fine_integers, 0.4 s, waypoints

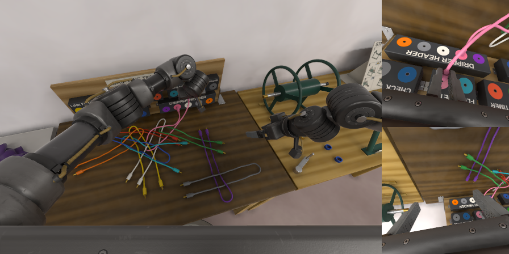R 482 -271 215, 51 24 -82, -43 90 -1, 110. L 699 13 172, 55 15 -82, -26 97 1, 14. Base. Head 0 54. Camera 124 0 725, 58 0 -81, 0 -100 0
48172,-27098,21517,-5692,24831,1686,11000,69929,1297,17196,-3300,25207,1102,1384,0,0,0,-12,9476

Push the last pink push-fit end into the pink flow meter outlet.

48107,-27062,21484,-5779,24873,1750,11000,69891,1151,17182,-3287,25194,1058,0,17,0,-1,-15,9475
